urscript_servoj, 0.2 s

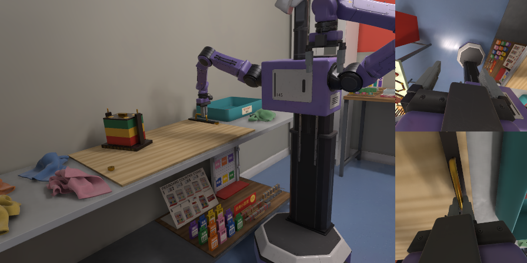R joints 142 54 -91 89 69 -61 -25, -1 -722 62, 0 0 -100, -100 -2 0, 11. L joints 159 59 62 115 4 -135 104, 350 240 409, 0 0 -100, 0 -100 0, 94. Torso joints 732. Base. Camera 1356 661 510, -65 -70 -28, -72 69 -8
servoj([2.4798, 0.9432, -1.5945, 1.5546, 1.2097, -1.0615, -0.4354]) # right
rq_move(224) # right
servoj([2.7757, 1.0249, 1.0757, 1.9988, 0.0732, -2.3612, 1.8152]) # left
rq_move(0) # left
set_torso([0.732])
set_base([0.000, 0.000, 0.0000])

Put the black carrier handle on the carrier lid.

servoj([2.4957, 0.8876, -1.6398, 1.5778, 1.2112, -1.1142, -0.4130]) # right
rq_move(254) # right
servoj([2.7756, 1.0283, 1.0747, 1.9996, 0.0724, -2.3624, 1.8145]) # left
set_base([0.000, 0.000, 0.0004])
